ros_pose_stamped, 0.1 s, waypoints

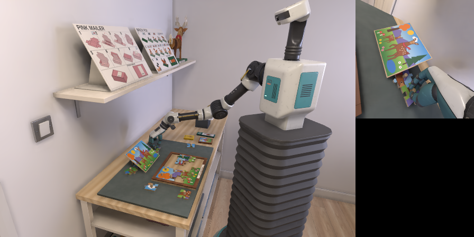R 490 -511 39, 2 -2 -100, 100 2 2, 4, tips 14 37 124, 24 54 125, 6 58 125, -10 42 60, -21 40 54. Base. Camera 784 775 742, -31 -88 -36, -95 32 1
pose: {position: {x: 0.4904, y: -0.5112, z: 0.0385}, orientation: {x: 0.699, y: 0.715, z: 0.001, w: 0.016}}
gripper: {position: 0.0037}
thumb: {thumb_x: 0.0143, thumb_y: 0.0373, thumb_z: 0.1237}
index: {index_x: 0.0240, index_y: 0.0539, index_z: 0.1248}
middle: {middle_x: 0.0057, middle_y: 0.0582, middle_z: 0.1249}
ring: {ring_x: -0.0096, ring_y: 0.0419, ring_z: 0.0600}
little: {little_x: -0.0211, little_y: 0.0404, little_z: 0.0541}
base: {forward: 0.0000, left: 0.0000, turn_left: 0.000}

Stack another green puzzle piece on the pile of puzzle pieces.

pose: {position: {x: 0.4915, y: -0.5087, z: 0.0364}, orientation: {x: 0.696, y: 0.718, z: 0.001, w: 0.016}}
gripper: {position: 0.0000}
thumb: {thumb_x: 0.0138, thumb_y: 0.0413, thumb_z: 0.1224}
index: {index_x: 0.0239, index_y: 0.0542, index_z: 0.1252}
middle: {middle_x: 0.0057, middle_y: 0.0547, middle_z: 0.1233}
little: {little_x: -0.0208, little_y: 0.0404, little_z: 0.0542}
base: {forward: 0.0000, left: -0.0001, turn_left: 0.000}
